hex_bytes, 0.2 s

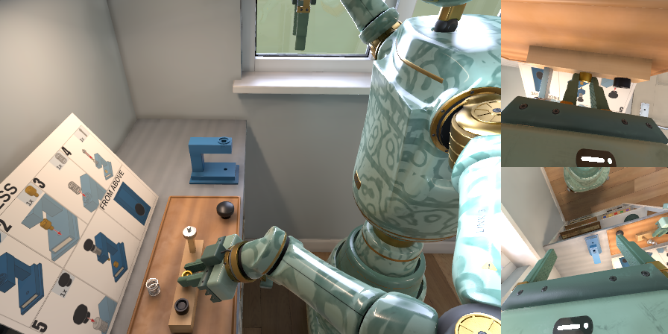R 110 182 722, 0 100 0, -7 0 -100, 110. L -120 536 344, -80 57 19, -24 -2 -97, 21. Base. Camera 589, 0 61 79, 100 -1 0

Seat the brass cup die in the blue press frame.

8008008008008008000008037FE7FB800800800FFF800800800
